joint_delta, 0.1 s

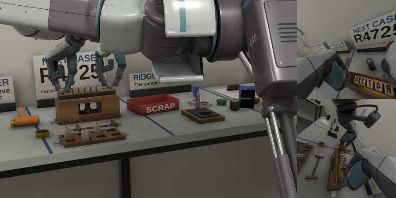R joints 126 9 -95 89 94 -46 0, 681 298 928, 0 4 -100, 19 98 4, 9, tips 22 37 153, 24 76 155, 9 55 79. L joints -22 106 48 125 56 -88 106, 638 459 925, 2 2 -100, -58 -82 -3, 7, tips 21 -39 153, 24 -79 154, 9 -56 78. Torso joints 354. Base. Camera -849 399 1240, 96 -15 -24, -16 -99 -1

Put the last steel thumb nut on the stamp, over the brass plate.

R497500499500497502500491t501513497i502489497m500500500 L499500499500498502502493t502491498i501509498m500500500
